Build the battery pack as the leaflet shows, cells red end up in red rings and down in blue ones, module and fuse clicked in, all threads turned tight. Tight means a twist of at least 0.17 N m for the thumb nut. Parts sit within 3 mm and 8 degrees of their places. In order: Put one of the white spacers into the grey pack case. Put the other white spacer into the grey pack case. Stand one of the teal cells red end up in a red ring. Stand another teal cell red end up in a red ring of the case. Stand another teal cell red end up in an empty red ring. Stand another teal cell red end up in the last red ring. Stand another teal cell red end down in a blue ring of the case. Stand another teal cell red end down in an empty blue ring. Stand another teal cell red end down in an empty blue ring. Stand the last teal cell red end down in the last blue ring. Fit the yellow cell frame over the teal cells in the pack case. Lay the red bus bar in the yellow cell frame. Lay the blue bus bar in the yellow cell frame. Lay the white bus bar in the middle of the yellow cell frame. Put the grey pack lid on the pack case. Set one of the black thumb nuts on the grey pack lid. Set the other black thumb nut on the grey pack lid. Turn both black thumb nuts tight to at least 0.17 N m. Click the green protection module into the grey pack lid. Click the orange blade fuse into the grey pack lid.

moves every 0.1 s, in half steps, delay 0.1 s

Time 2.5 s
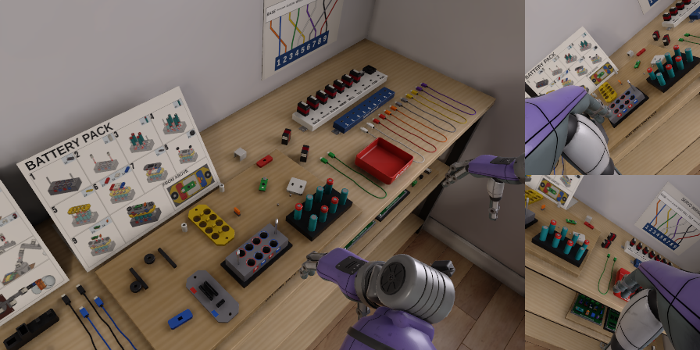C547 R619667391500600500441500581096t515488623i521606624m504606625r487607622e701646393 L537659330500600500559500419096t515512623i521394624m504394625r487393622e529648249

hold
R500494500 L500494500
R500482498e490502506 L500482500e496502514
R500466498e484498508 L502466498e494498522
R500454500e482488506 L500454500e494490528
R500448500502500500500e484478504 L500448500e496482528
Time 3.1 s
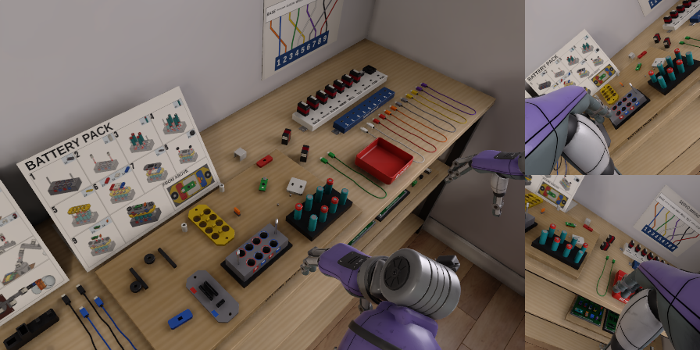C547 R619660391500600500441500581096t515488623i521606624m504606625r487607622e698644394 L538653330500600500559500419096t515512623i521394624m504394625r487393622e528647253

R500450500e488472500 L500450500500500502500e498476522
R500460500e492472500 L500460500e500476514
R502460500e494470498 L500460500e500474512
R500456500e494468498 L500456500e500470512
R500456500e494466498 L500454500e502470512
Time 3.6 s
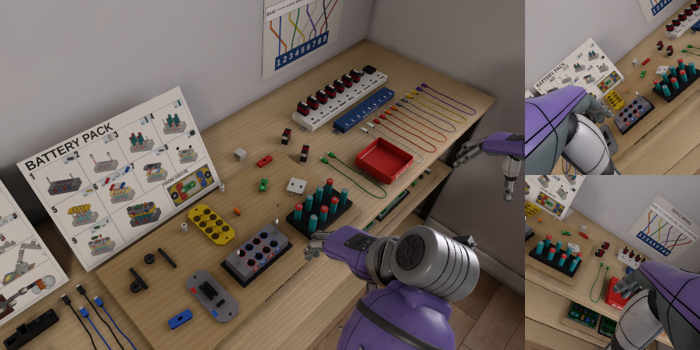C547 R619648391500600501441499581096t515488623i521606624m504606625r487607622e696637393 L538641330499600500559501419096t515512623i521394624m504394625r487393622e528640257

R500460500e496466498 L500460500e502474512
R500462500e498466496 L500462500e504476512
R498468502e500470496 L500468502e504478508
R498482502498500500500 L500482502500500498500e502492508
R498496502 L498498502e502502510
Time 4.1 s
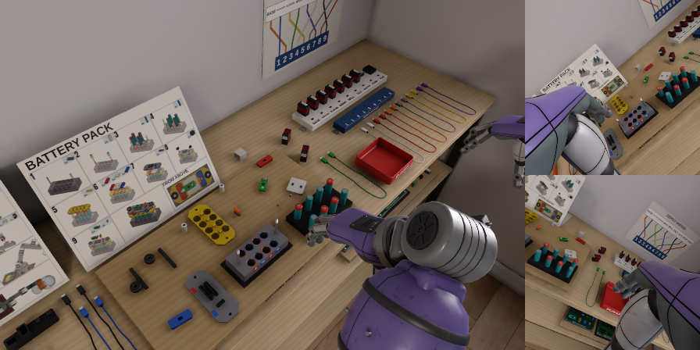C547 R619640391500600501441499581096t515488623i521606624m504606625r487607622e696630393 L538632330499600500559501419096t515512623i521394624m504394625r487393622e528635260

Le500510510
hold
hold
hold
B501501500
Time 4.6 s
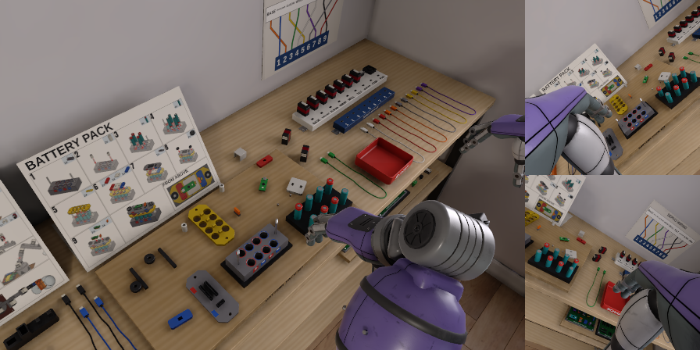C547 R619640391500600500441500581096t515488623i521606624m504606625r487607622e696629393 L537633330500600500559500419096t515512623i521394624m504394625r487393622e528636261

B506505502
R500500500 B513510505
B520516507
L494502502 B527522509
B532527511
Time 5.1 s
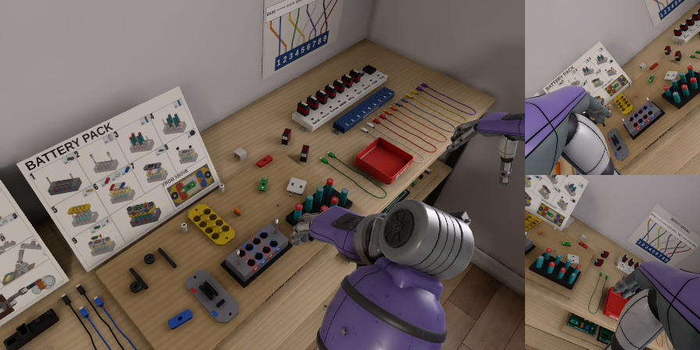C547 R608640393500600500439500579096t515488623i521606624m504606625r487607622e684629396 L527632331500600500561500421096t515512623i521394624m504394625r487393622e519636261

B538531514
B541534515
B544537516
B545538516
B547539517
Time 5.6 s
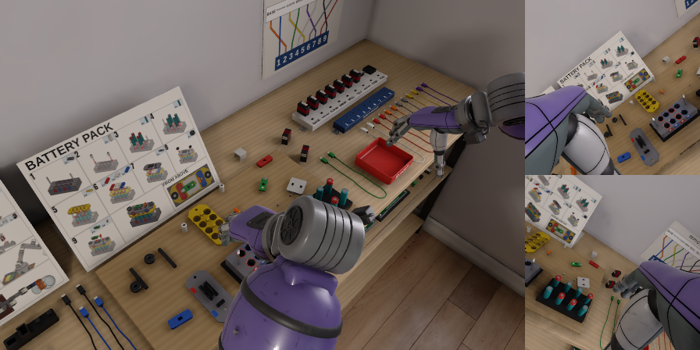C547 R578640396500600500436500576096t515488623i521606624m504606625r487607622e658629402 L500632330500600500564500424096t515512623i521394624m504394625r487393622e499635260

B547538516
B544536515
B541534514
B537531514
B532527512
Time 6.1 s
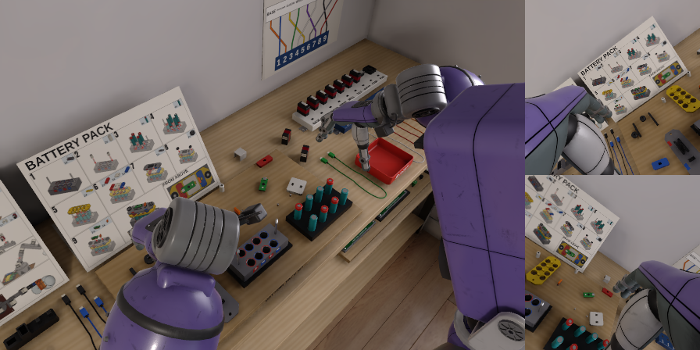C547 R539640399500600500431500572096t515488623i521606624m504606625r487607622e615629410 L466632328500600500569500428096t515512623i521394624m504394625r487393622e465635258

B526521509
B520516507
B513510505
hold
hold
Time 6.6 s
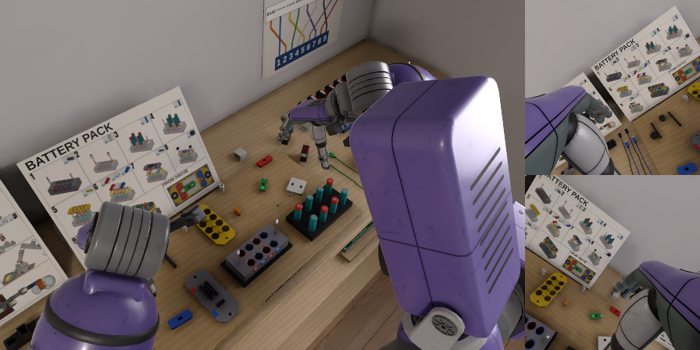C547 R524640399500600500429500571096t515488623i521606624m504606625r487607622e601629412 L453633326500600500571500429096t515512623i521394624m504394625r487393622e455635256

hold
hold
hold
hold
hold
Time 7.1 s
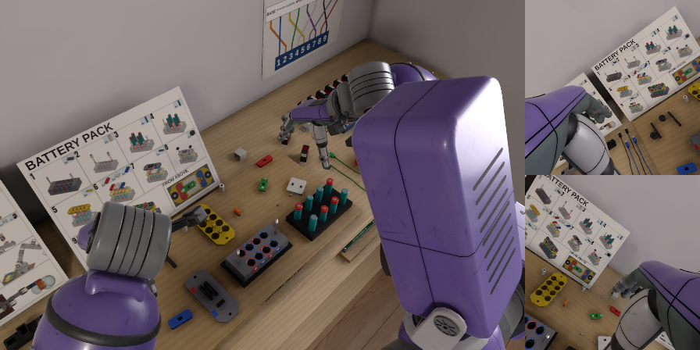C547 R525640399500600500429500571096t515488623i521606624m504606625r487607622e601629412 L453632326500600500571500429096t515512623i521394624m504394625r487393622e455635256

hold
L500502500
L500510504498508500500
L500524510494520498500
L502540516490534496500e498532506
L504558520488550496500e500546512
L504572524488560496500e502556510
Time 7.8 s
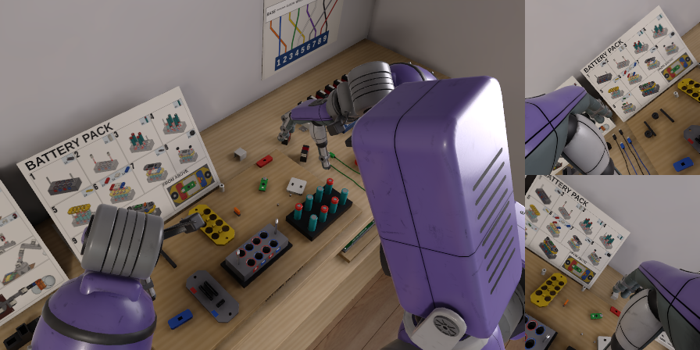C547 R525640399500600500429500571096t515488623i521606624m504606625r487607622e600629412 L454639328501600495557495418096t515512623i521394624m504394625r487393622e454641258

L504580526492566496500e506562506
L506590524496570494500e508570504
L506586520502568496500e512568498
L506586518508564496500e514568496
L506574516512554498500e516558492
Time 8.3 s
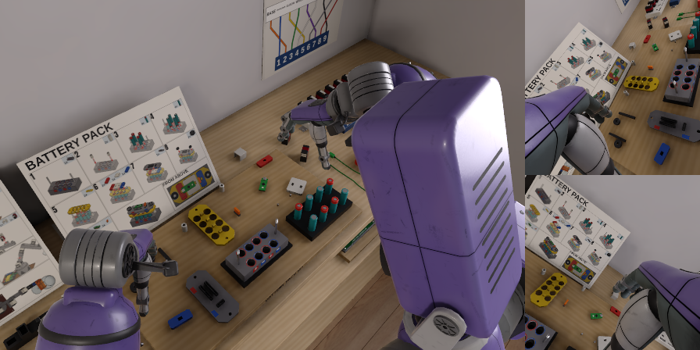C547 R525640399500600500429500571096t515488623i521606624m504606625r487607622e601629412 L455660334500600491500491400096t515512623i521394624m504394625r487393622e457658258

L504564512512542498500e516550492
L502546508510530500500e514536494
L502530504508518500500
L502514502504508500500
hold
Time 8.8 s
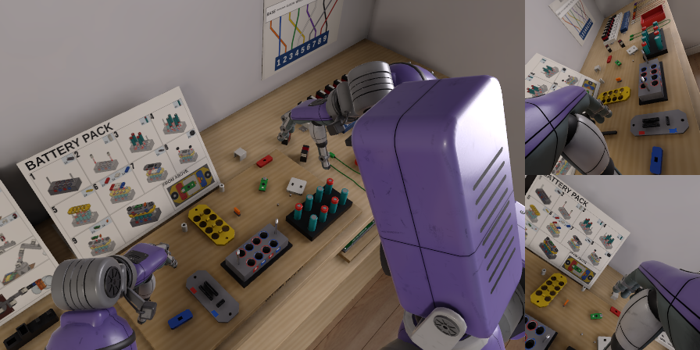C547 R525640399500600500429500571096t515488623i521606624m504606625r487607622e601629412 L456672337500600500472500404096t515512623i521394624m504394625r487393622e460666257

hold
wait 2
R500504498498500500500
R498512494492500500500
R498522490484498500500
R496532484478498500500
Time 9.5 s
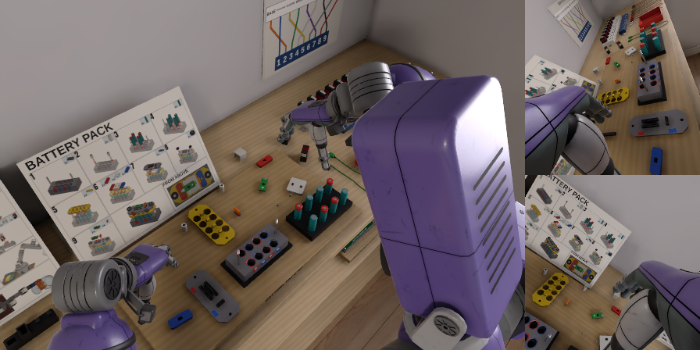C547 R525641398500600498429501571096t515488623i521606624m504606625r487607622e601630412 L456673337500600500471500404096t515512623i521394624m504394625r487393622e460667257

R496540478470500500500e516520502
R496548470462502500500e518526502
R498550464454502500500e518528500
R498548456446504502500e524536500
R496536448440506504500e524532498
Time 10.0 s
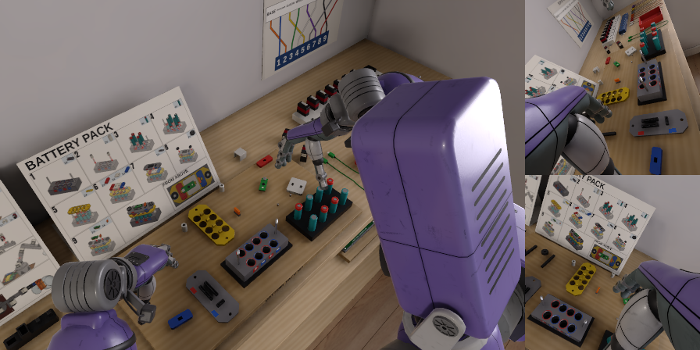C547 R524652389500594465430525566096t515488623i521606624m504606625r487607622e605637412 L456673337500600500471500404096t515512623i521394624m504394625r487393622e460667257

R494524438434508504500e526534498
R492502432430510504500e524528498
R490480430426514506500e520526496
R490456430420516506500e520524496
R490434436416516506500e520522496
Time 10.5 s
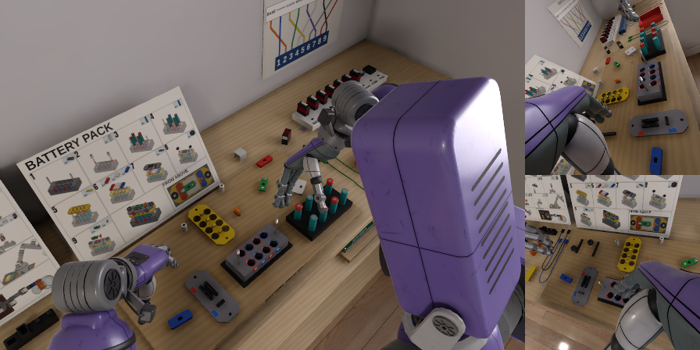C547 R522652371491555417433559546096t515488623i521606624m504606625r487607622e610645411 L456673337500600500471500404096t515512623i521394624m504394625r487393622e460667257

R490416448410518504500e516522494 L500502500
R488398462404520500500e516520494
R490386482398520496500e516520494
R490386506396520490500e518522494
R490380532388520486500e520524492
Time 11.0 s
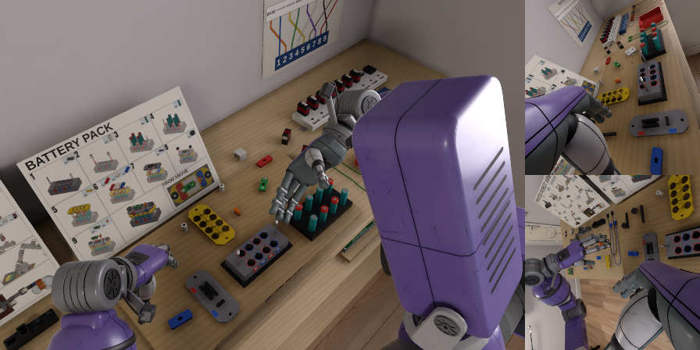C547 R519628360477486404438578504096t515488623i521606624m504606625r487607622e614649410 L456673337500600500471500404096t515512623i521394624m504394625r487393622e460667256

R490388560384518482500e520520492
R490400586382516478500e520520492
R488418608378514474500e520520492
R486440628376512472500e520522490
R484466642376512470500e518520490
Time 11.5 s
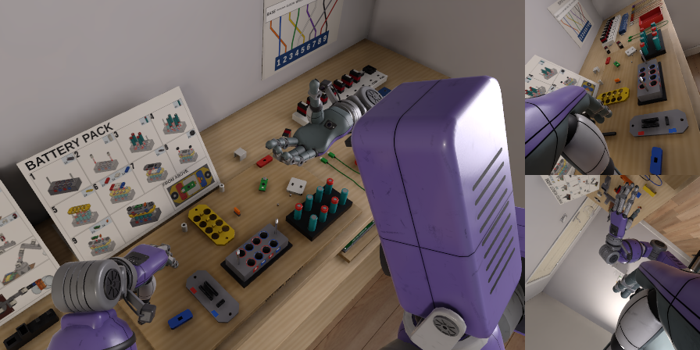C547 R515598379454419464448557437096t515488623i521606624m504606625r487607622e619653409 L456673337500600500471500404096t515512623i521394624m504394625r487393622e460667257

R484492656374512470500e516516492
R486522662372514470500e514516492
R490554654374514468500
R496580636376510466500
R502608612376506464500e508512494
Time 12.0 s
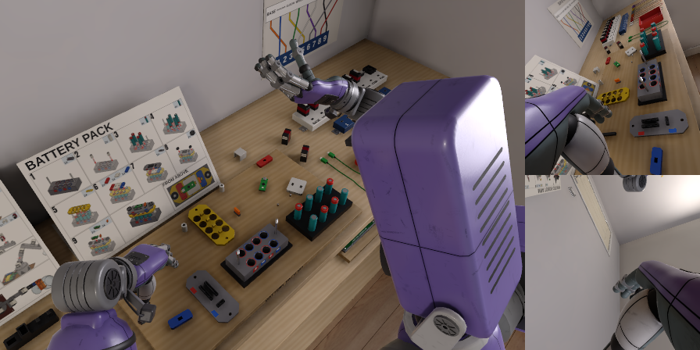C547 R510600422433449554445484418096t515488623i521606624m504606625r487607622e623657407 L456673337500600500471500404096t515512623i521394624m504394625r487393622e460667257

R508622578378504464500e506514494
R512630538384498462500e506516494
R520628508390496462500e506512494
R528622484398492460500e506510494
R534604470414492458500e504508496
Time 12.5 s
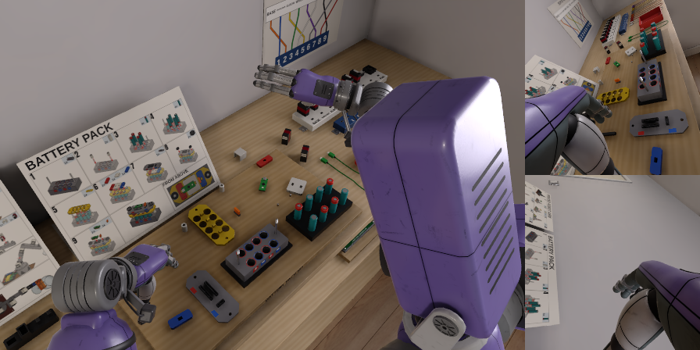C547 R512635439433544560429439465096t515488623i521606624m504606625r487607622e626660405 L456673337500600500471500404096t515512623i521394624m504394625r487393622e460667257

R540588468434492456500e498506498
R544574474454490458500e494506500
R546560482470490458500e492504502
R548554490480488458500e488504504
R548544494486488462500e486502504
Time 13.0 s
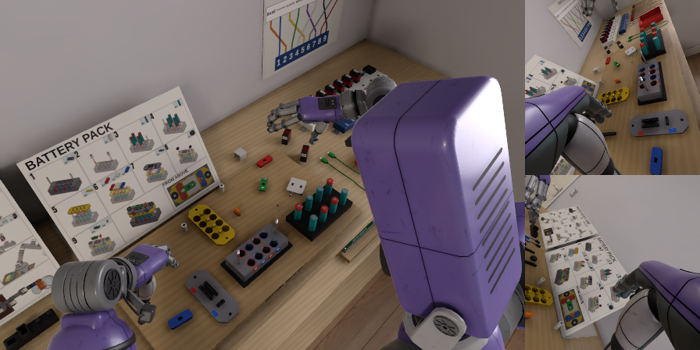C547 R525661431460590517408462488096t515488623i521606624m504606625r487607622e625663404 L456673337500600500471500404096t515512623i521394624m504394625r487393622e460667257

R548538496490488466500e490504502
R546532494492488468500e488502504
R544526494492488472500e488502504
R540520494492488476500e488500504
R536516494492488478500e490502502
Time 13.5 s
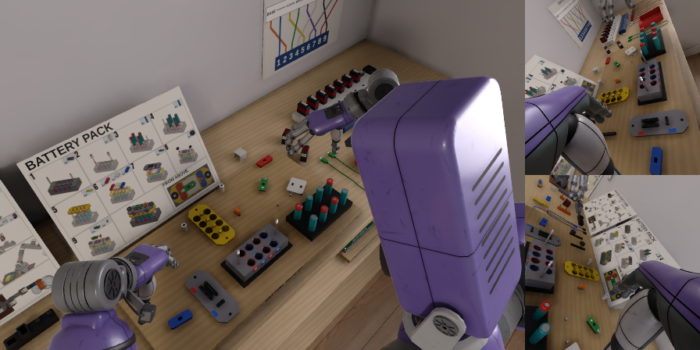C547 R537670429483598507403485480096t515488623i521606624m504606625r487607622e623663405 L456673337500600500471500404096t515512623i521394624m504394625r487393622e460667257

R532512492494490482500e490502502
R526510494494492486500e492502502
R520508496496492488500e494500502
R514504498498494492500e494498502
R508500498498498496500
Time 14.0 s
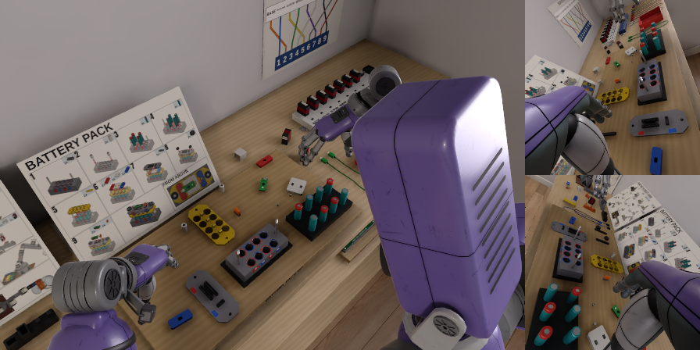C547 R545673427499600501404499472096t515488623i521606624m504606625r487607622e621664405 L456673337500600500471500404096t515512623i521394624m504394625r487393622e460667257

hold
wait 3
Lr500501500
Li501500500m501500500r500518501
Li502500500r501548490
Li502500500m502500500r502562461
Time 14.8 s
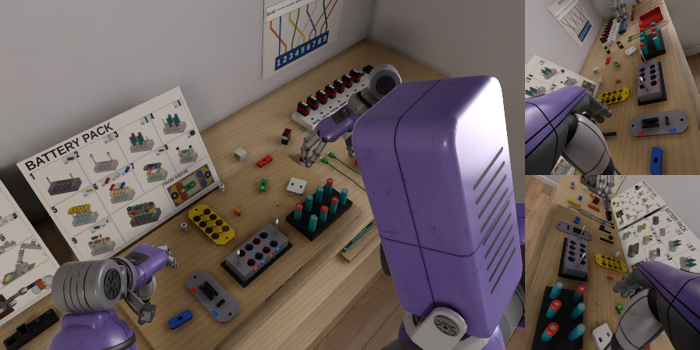C547 R546673427500600500404500471096t515488623i521606624m504606625r487607622e621664405 L456673337500600500471500404096t515512623i522395624m505394625r488406623e460667256

Lr502542450
Lr502516458
hold
Lr500500493
L500500502t500498501i500505501m500502500
